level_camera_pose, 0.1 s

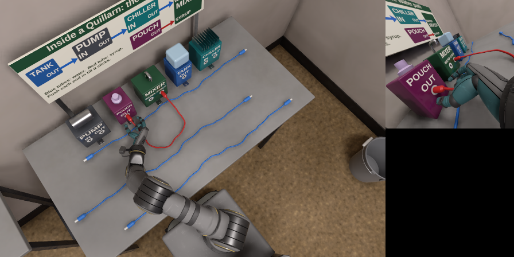R -227 1088 433, -60 22 77, 79 -1 61, 30, tips 13 10 105, 13 69 105, 5 36 62. Base. Camera 1139, 2 94 35, 100 -2 0
R443772358440522577579499561030t500500500i500500500m500500500 B500500500

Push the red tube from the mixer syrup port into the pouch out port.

R443772358440522577579499561031t500499500m499501501
